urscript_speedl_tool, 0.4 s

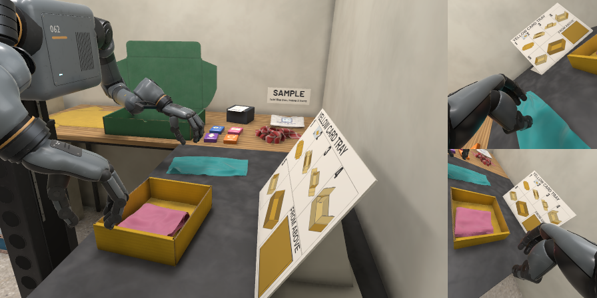R -205 264 404, 0 100 0, 92 0 38, 34, tips 17 21 123, 26 72 125, 6 71 125, -15 72 121. L -114 335 974, 28 95 -12, -91 31 28, 34, tips 17 -21 123, 26 -71 125, 6 -72 125, -15 -72 121. Base. Camera 444, 0 35 93, 100 -1 0

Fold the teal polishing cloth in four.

speedl(in_tool([0.000, 0.000, 0.000, 0.00, 0.00, 0.00]), a=5) # right
rq_move(164) # right
set_thumb([0.000, 0.000, 0.000]) # right
set_index([0.000, 0.000, 0.000]) # right
set_middle([0.000, 0.000, 0.000]) # right
set_ring([0.000, 0.000, 0.000]) # right
speedl(in_tool([-0.006, 0.076, 0.018, -0.28, -0.05, -0.01]), a=5) # left
rq_move(166) # left
set_thumb([0.000, 0.000, 0.000]) # left
set_index([0.000, 0.000, 0.000]) # left
set_middle([0.000, 0.000, 0.000]) # left
set_ring([0.000, 0.000, 0.000]) # left
set_base([0.000, 0.000, 0.000])
